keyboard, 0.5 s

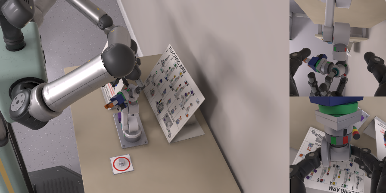R -19 1098 1148, 9 99 12, -78 0 63, 39, tips 0 -30 144, 23 82 143, 0 26 146, -23 89 140. L -57 1161 1251, 23 47 -85, 97 0 26, 93, tips 0 56 145, 23 -101 131, 0 -55 146, -23 -102 129. Base. Camera 1432, 2 71 71, 100 -3 0

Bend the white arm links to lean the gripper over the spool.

R> d1 w1 i2 q31 x15 index 0 -4 2 L> d18 f36 s67 x2 thumb 0 -2 0 middle 0 2 0
